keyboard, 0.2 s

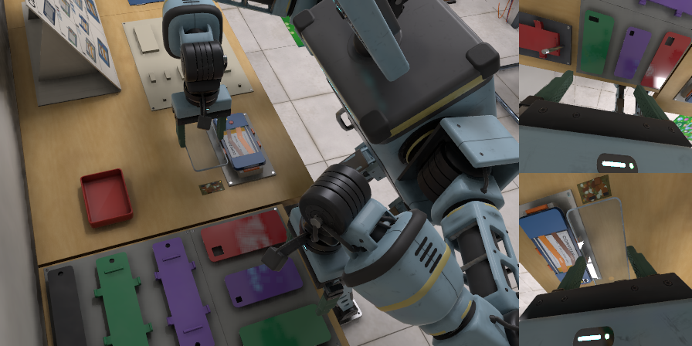R -49 812 723, 0 100 0, -94 0 -35, 74. L 144 715 360, 0 100 0, -36 0 93, 110. Base. Camera 867, 7 79 61, 100 -9 0

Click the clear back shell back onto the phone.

R> d36 r9 w9 x7
